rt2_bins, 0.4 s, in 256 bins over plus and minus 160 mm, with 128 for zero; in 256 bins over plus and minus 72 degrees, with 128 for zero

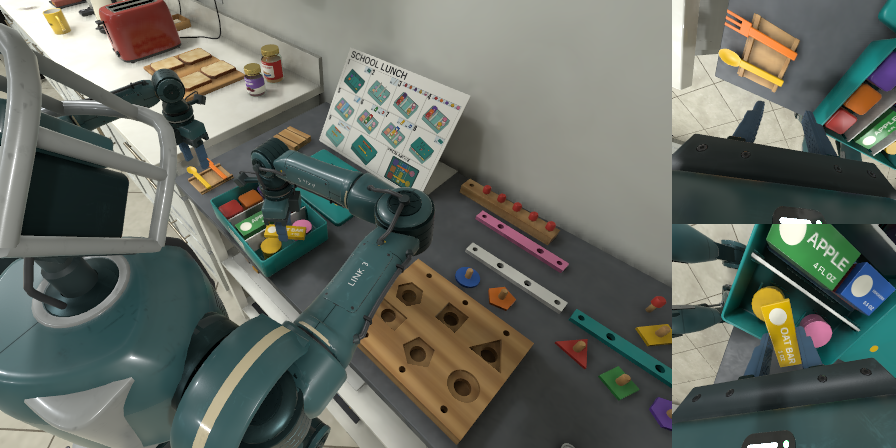R 402 45 88, -1 1 -100, 90 43 -1, 33. L 459 379 128, -1 1 -100, -4 -100 -1, 54. Base. Camera -7 -372 730, 56 37 -74, 52 -85 -3

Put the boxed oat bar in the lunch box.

0 131 194 127 128 128 190 190 128 128 128 128 128 128 131 128 128 128
